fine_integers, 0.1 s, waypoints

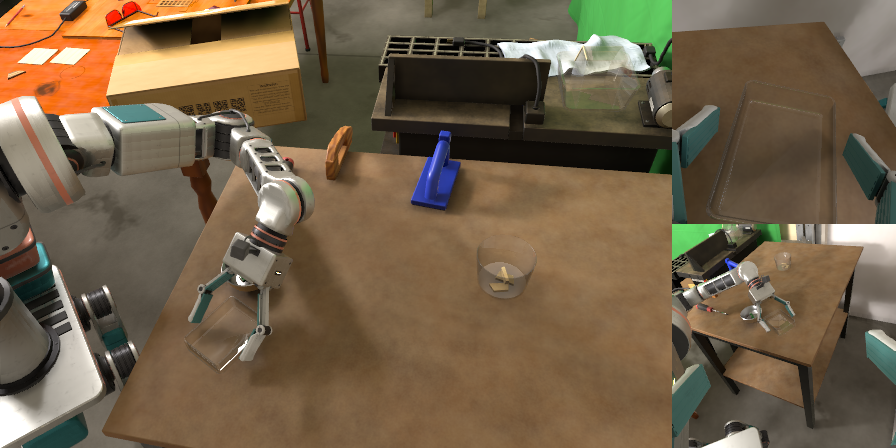R 388 -96 1274, 23 86 -46, 97 -24 5, 144. L 484 399 860, 25 -75 -62, -95 -31 0, 120. Camera 1114 321 1712, -62 33 -71, 54 84 -8
38849,-9593,127434,-17539,-14223,-11187,14391,48404,39882,85986,19752,-14331,9637,12031

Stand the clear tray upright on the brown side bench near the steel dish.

38841,-9590,127440,-17536,-14224,-11186,14393,48359,39934,86094,19784,-14312,9556,12355
